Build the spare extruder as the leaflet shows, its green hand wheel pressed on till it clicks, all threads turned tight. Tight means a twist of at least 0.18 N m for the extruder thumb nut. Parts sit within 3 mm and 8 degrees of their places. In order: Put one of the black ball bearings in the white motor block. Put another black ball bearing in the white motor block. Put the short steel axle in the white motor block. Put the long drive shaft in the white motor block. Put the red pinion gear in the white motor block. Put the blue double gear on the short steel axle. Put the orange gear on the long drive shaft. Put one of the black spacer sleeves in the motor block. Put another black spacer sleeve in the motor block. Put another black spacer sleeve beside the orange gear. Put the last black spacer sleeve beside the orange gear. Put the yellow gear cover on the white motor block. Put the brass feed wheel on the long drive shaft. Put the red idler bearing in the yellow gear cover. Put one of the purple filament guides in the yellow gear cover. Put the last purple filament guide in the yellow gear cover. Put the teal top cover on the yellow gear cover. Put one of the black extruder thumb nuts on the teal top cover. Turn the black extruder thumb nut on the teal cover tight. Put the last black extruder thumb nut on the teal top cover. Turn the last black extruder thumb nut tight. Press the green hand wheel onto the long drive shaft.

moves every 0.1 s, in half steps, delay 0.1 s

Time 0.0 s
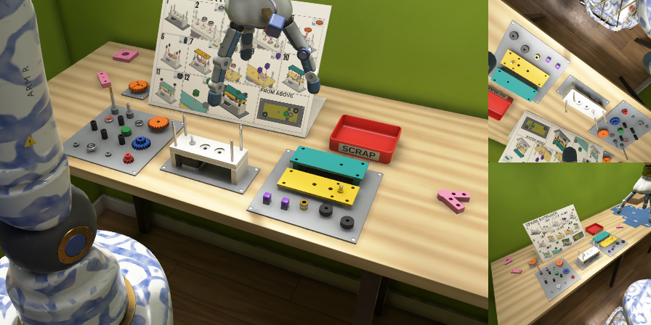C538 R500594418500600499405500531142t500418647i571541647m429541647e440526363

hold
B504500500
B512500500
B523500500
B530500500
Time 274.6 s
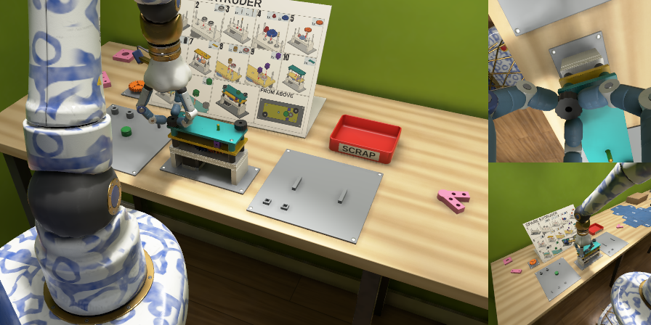C538 R458647469500600500596500528024t500479632i518507632m485513633e445533407

R475448521500474500500t500493500i507505500m492502500
R454476541500460500500i505505501m493501500
R437514558500452500500t500497501
R431546564500448500500i501502501
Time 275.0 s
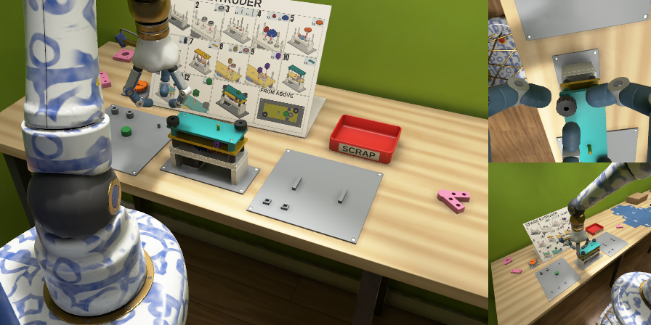C538 R451640475500600500588500548038t500473632i523512632m477515633e444532405

R432558561500446500500
R437564558500446500500
R437568558503446501500
R439568557503446501500m500499500
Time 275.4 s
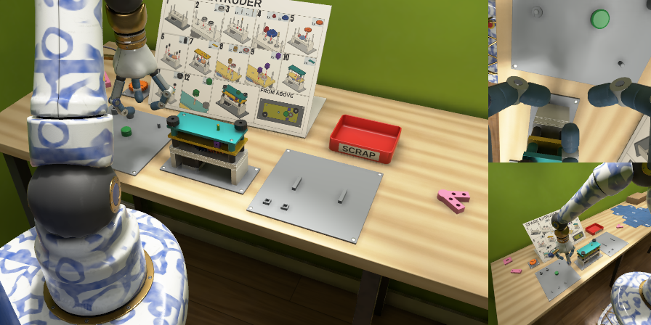C538 R438652488501600499564501577039t500472633i524513633m476515633e442540420

R439564554503448501500
R450554546501460502500
R462544534501472502500
R480534517
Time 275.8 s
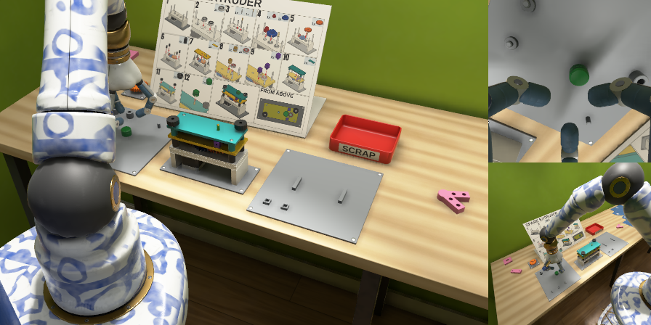C538 R426664498500600499536501593039t500472633i524513633m476514633e439551434

R494526506
R501512502502500499500
hold
R500500500
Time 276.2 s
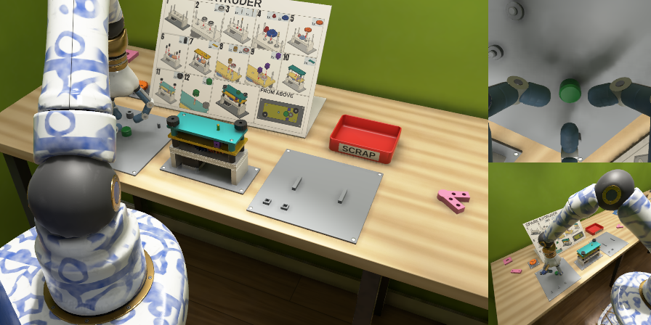C538 R425669500500600500532500595039t500472633i524513633m476514633e438555438

hold
R502502499t500503500i497499500m502499500
R500508500t500505500i495498500m504498500
R500516500t500505500
R500520500t500504500i495497500m504497500
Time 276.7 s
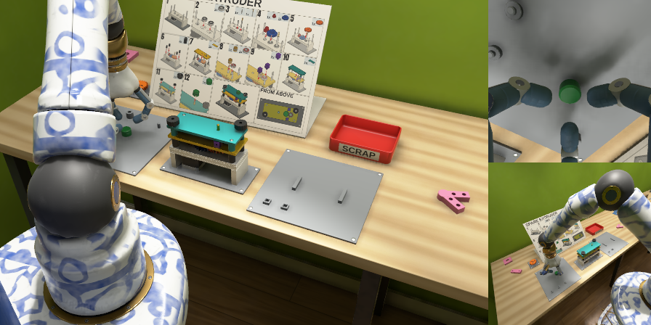C538 R425669500500600500532500595035t500475633i522513633m477513633e438555438

R500522500501500502500t500503500i495497500m504497500
R498516501t500503500m504497500
R500512500t500503500i495497500m505498500
Rt500504500i495497500m505498500
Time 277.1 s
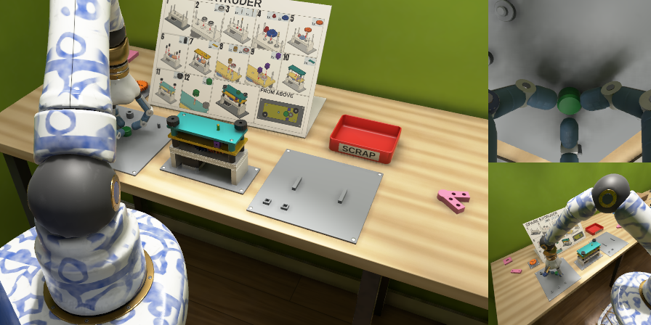C538 R425674500500600500532500595024t500479633i516510633m482510633e438557440

Rt500504500i495497500m505498500
R500500500t500500499i499499499m501500499
Rt500502497i495497496m505497496
hold
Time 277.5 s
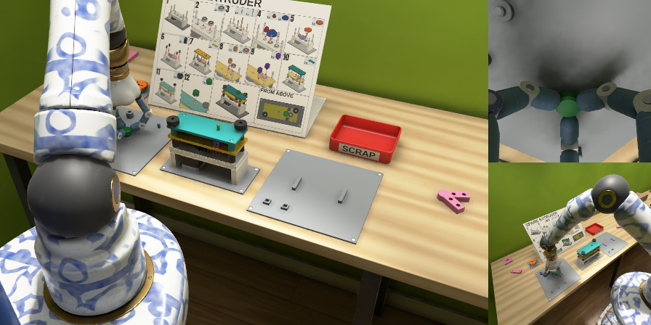C538 R425674500499600500532500595019t500481634i514508634m485509634e438557440

Rt500503498
Ri495498497
Rm504498498
Rt500504498m505497497
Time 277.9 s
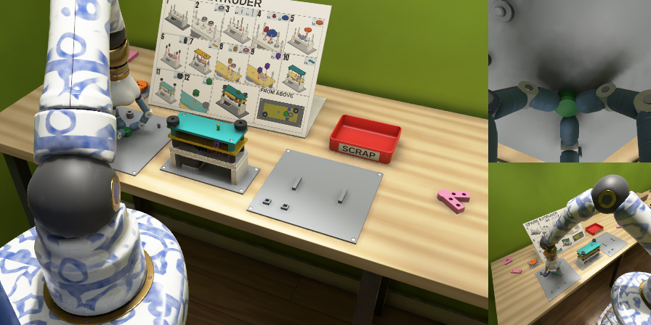C538 R424674500499600500532500595018t500481632i513508632m485508632e438557440

Ri495497497
R500500500t500505498i494496497m506496497
R500490500i493496496m507495496
R502472499500498500500
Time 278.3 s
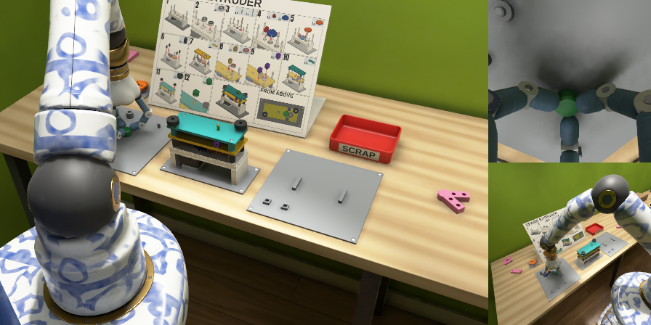C538 R424674500499600500532500595018t500481632i513507632m485508632e438557440

R505446497500490500500t500506496i492495494m509495494
R511428491500482500500
R527416482500474500500t500508495i491494493m510494493
R542416473499466498500
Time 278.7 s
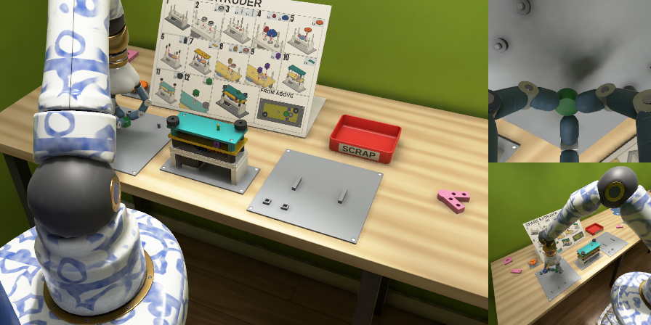C538 R426664499499600501526500597018t500481633i513507632m485508632e440552435

R561426462499464498500t500509495i489494492m511493492
R572440453500462500500
R582454447500462500500
R586464445497462499500
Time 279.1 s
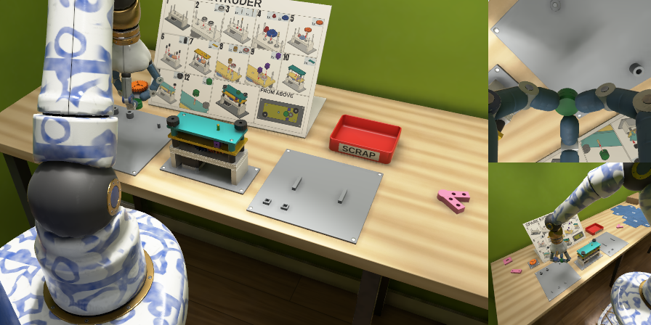C538 R437649492499600501501499600018t500481633i513507632m485508632e446542423

R586470445497462499500
R588474444499464498500
R591478442499464498500
R591482442499462498500t500509494m511492491
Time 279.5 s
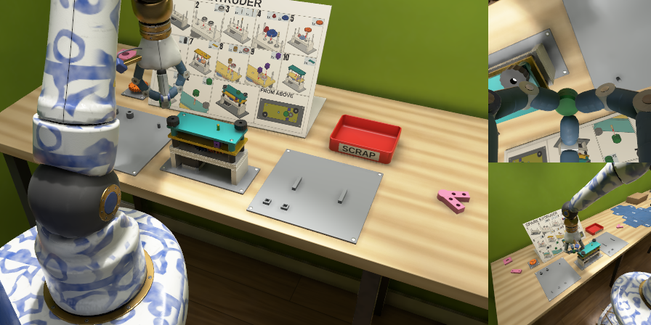C538 R455642481499600501474499597018t500481633i513507632m485508632e453535411

R590486444497462499500
R587490446499464498500
R573496455499472498500
R556500465499482498500
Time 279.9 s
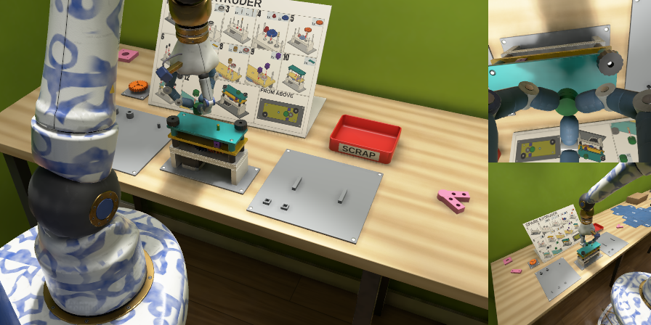C538 R473639469499600500450499586018t500481633i513507632m485508632e456532402

R530510480
R510516494
R502516499
R500510500500500500500
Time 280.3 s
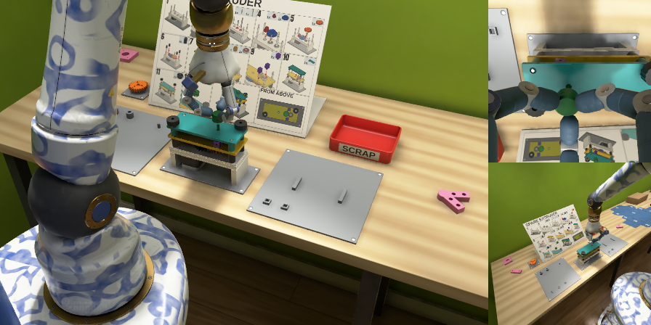C538 R481641464499600500443499582018t500481633i513507632m485508632e458532400

hold
hold
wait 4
R498502501
hold
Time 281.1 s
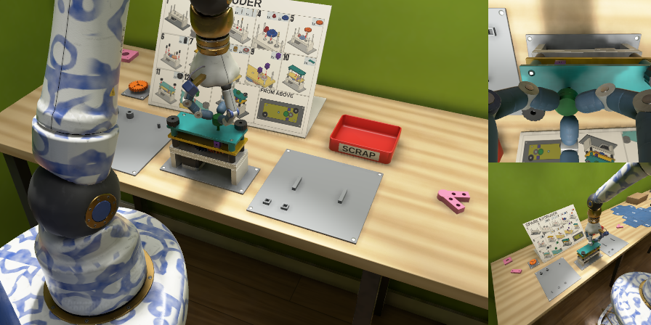C538 R481642464499600500443499582018t500481633i513507632m485508632e459532401

R498506501
R498508501
R498510501
R500510500
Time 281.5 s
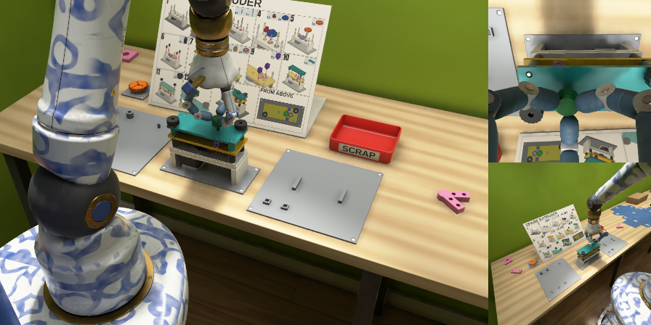C538 R480643464499600500443499582018t500481633i513507632m485508632e459533401

R500510500
R501510502t500507495i493496495m507493494
R500508500
R500500500i492495494m508492493
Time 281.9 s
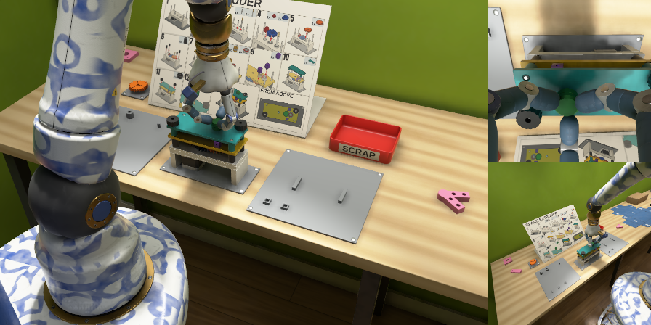C538 R480645465499600500443499582018t500481633i513507632m485508632e460533402

Rt500508495i491495494m509492493
hold
hold
hold
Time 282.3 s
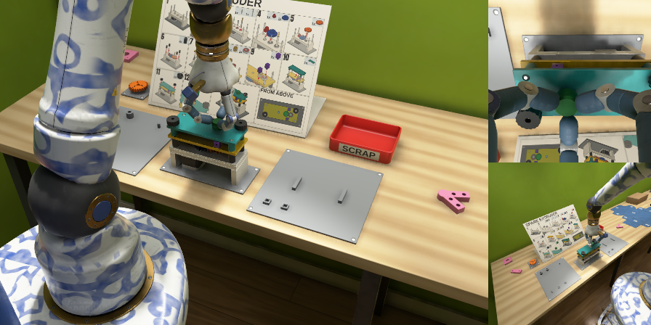C538 R480645465499600500443499582018t500481632i512507632m485508632e460533402

hold
R500506500t500507496i494495496m508493494
R500512500t500511494i489492492m513490490
R500518500t500516489i482489485m519487483
R500522500t500519487i479487481m523485479
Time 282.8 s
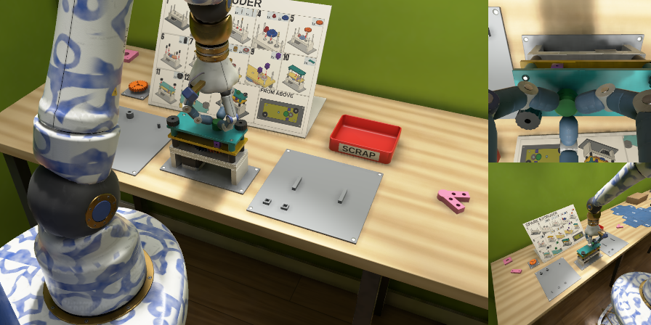C538 R480646465499600500443499582018t500481632i513507632m485508632e460533403

R500520500498500501500t500521485i475486476m526486476
R500518500t500522485i474485475m527485475
R500508500
R499500498
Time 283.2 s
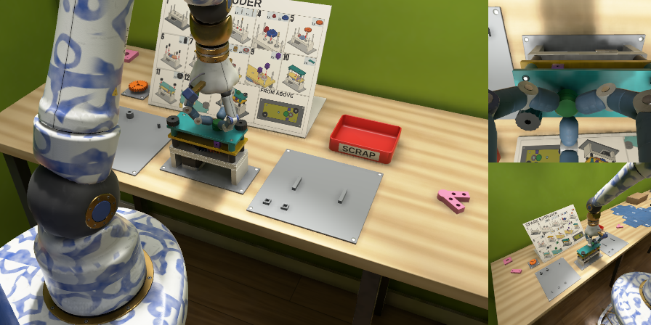C538 R480646465500600500443500582018t500481632i513508631m485508632e460534403

R500498500
hold
R498500501t500521483i474485472m527485473
hold
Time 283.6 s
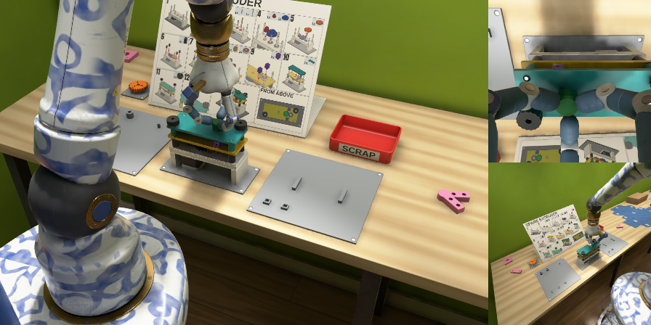C538 R480646464499600499443500582018t500481633i513508632m485508633e460534403

hold
R500500500
R500498500
hold
R500498500
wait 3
R500500500t500512492i484491487m516491488
R500502500t500500499i499500500m501500500
Rt500499500i501500500m499500500
R500500500t500498500i502501500m498501500
R500488500t500497500
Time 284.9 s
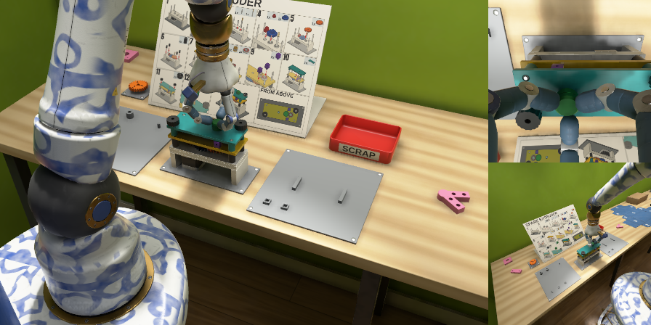C538 R480645465499600500443500582018t500481632i513508633m485509633e460533403

R500472500t500496500i504503500m497502500
R499450498t500492500i509505500m493505500
R499434498i510505500m492505500
R500418500
